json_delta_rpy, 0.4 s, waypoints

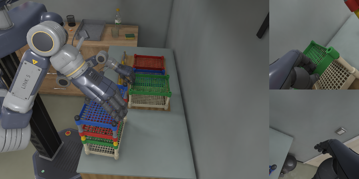R 561 -210 524, 0 0 -100, 100 0 0, 96, tips 15 -12 123, 21 106 124, 4 106 125, -13 107 122, -28 104 102. L 484 294 153, 38 12 -92, -93 8 -37, 0, tips 16 -42 123, 21 -55 125, 5 -50 125, -12 -47 121, -27 -49 110. Base. Camera 733 -520 945, -19 68 -71, 95 30 4

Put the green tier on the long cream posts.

{"right": {"rotation": {"roll": 0.0, "pitch": -0.1, "yaw": 0.0}}, "left": {"position": {"x": 0.1, "y": 0.5, "z": -4.7}, "rotation": {"roll": 0.1, "pitch": -0.2, "yaw": 0.0}, "thumb": {"thumb_x": 1.3, "thumb_y": -42.4, "thumb_z": -28.2}, "index": {"index_x": -3.1, "index_y": 32.9, "index_z": -20.5}, "middle": {"middle_x": 0.7, "middle_y": 15.7, "middle_z": -9.6}, "ring": {"ring_x": 1.1, "ring_y": 6.1, "ring_z": -3.3}, "little": {"little_x": 0.1, "little_y": 0.0, "little_z": 0.0}}, "base": {"forward": 0.0, "left": 0.1, "turn_left": 0.0}}
